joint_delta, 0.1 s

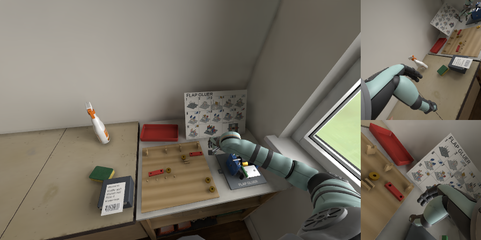R joints 13 59 -23 109 47 -73 73, 460 -371 808, -1 -1 -100, 97 -22 0, 33, tips 13 17 104, 17 62 105, 4 63 105. L joints -14 87 45 122 129 -90 26, 358 379 1119, 0 0 -100, -87 50 0, 64, tips 13 -1 104, 17 -78 106, 3 -77 105. Torso joints 263. Base. Head -22 36. Camera 128 -33 1397, 69 -30 -66, -37 -93 4

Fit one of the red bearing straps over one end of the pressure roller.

R566411453427448484505501t500500500i500500500m500501500 Lt500500500m500500500 B500500500 E501500
